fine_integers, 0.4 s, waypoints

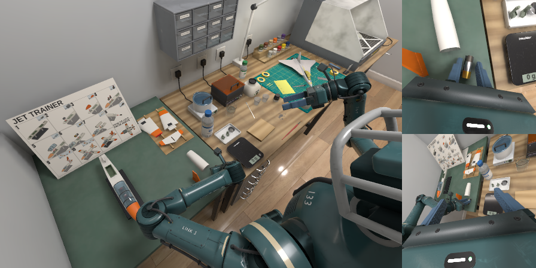R 429 -145 1109, 48 70 -53, 56 -71 -43, 110. L 423 114 808, 54 -6 -84, -10 -99 1, 31. Base. Camera 91 378 1582, 55 -28 -78, -42 -91 2
42947,-14496,110866,-22338,-4937,-9332,11000,42329,11427,80822,29750,-1455,8745,3097,0,0,0

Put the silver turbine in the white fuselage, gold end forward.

42946,-14499,110864,-22338,-4936,-9332,11000,42308,11440,80839,29750,-1454,8742,0,0,1,0
